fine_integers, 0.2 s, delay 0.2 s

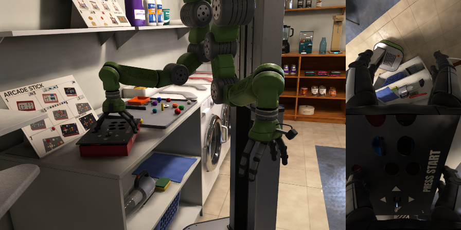R 491 -72 58, 1 0 -100, -96 27 -1, 126, tips 18 -83 141, 18 85 140, -18 85 140, -18 -84 140. L 86 439 75, 0 0 -100, 92 39 0, 126, tips 18 74 147, 18 -74 147, -18 -74 147, -18 74 147. Base. Camera 498 1123 477, -20 -93 -29, -97 23 -5
49107,-7194,5834,-18904,25034,-73,12610,1843,-8341,14077,1842,8481,13967,-1842,8452,13983,-1842,-8394,14018,8593,43926,7511,-17412,-26144,16,12610,1842,7400,14658,1842,-7405,14655,-1842,-7405,14655,-1842,7408,14654,0,0,0

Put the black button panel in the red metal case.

49101,-7216,5146,-18885,25031,-111,12610,1843,-5274,14941,1842,3597,15029,-1842,3563,14983,-1842,-3528,15065,8564,43912,7517,-17405,-26134,1,12610,1842,7401,14657,1842,-7409,14653,-1842,-7409,14653,-1842,7409,14653,-1,-1,-1
